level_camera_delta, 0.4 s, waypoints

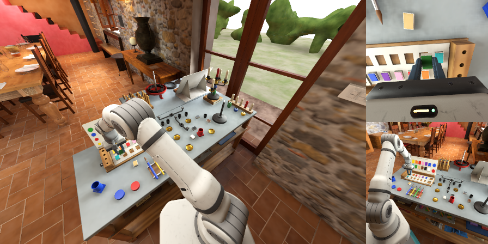R -393 662 433, 0 100 0, -78 1 -63, 25. Base. Camera 745, 0 68 73, 100 0 0

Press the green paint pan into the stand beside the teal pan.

R500518518500501500475 B501500500
